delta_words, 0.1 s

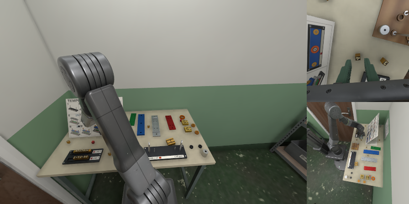R -288 616 467, 0 100 0, 39 0 -92, 29. Base. Camera 678, 0 56 83, 100 0 0

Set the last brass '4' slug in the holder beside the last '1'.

R right 1 down 14 B500500500
